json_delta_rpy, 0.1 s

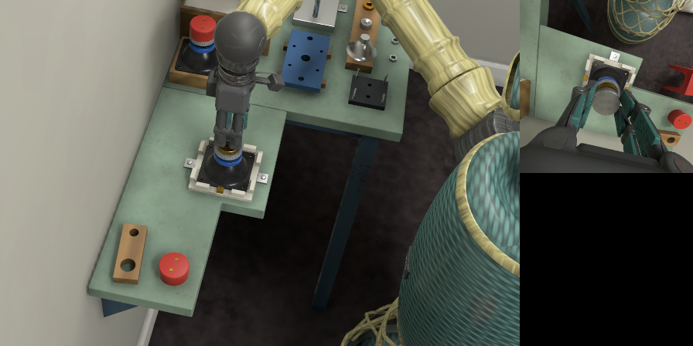R 574 -133 127, 0 0 -100, 0 100 0, 41. Camera 439 853 1273, 4 -62 -79, -98 -18 9

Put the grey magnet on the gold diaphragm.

{"arm": {"position": {"x": 0.1, "y": 0.7, "z": -4.8}, "grip": 0.28}}
